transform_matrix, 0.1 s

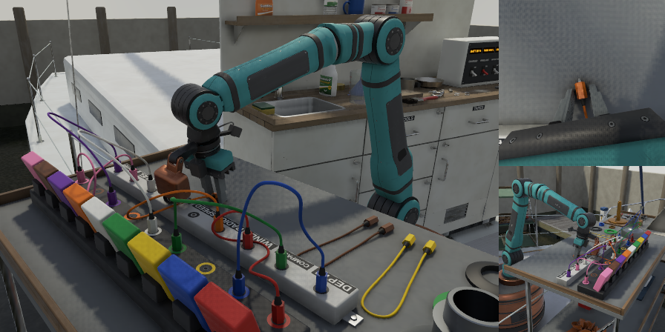R 656 -331 18, -22 4 -98, 17 99 0, 29. Camera 1389 131 436, -83 -42 -37, -46 89 0
matrix: -0.962 0.165 -0.219 0.656 0.161 0.986 0.038 -0.331 0.222 0.001 -0.975 0.018; gripper: 0.029

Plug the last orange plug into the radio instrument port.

matrix: -0.962 0.165 -0.220 0.656 0.160 0.986 0.039 -0.331 0.223 0.002 -0.975 0.017; gripper: 0.000
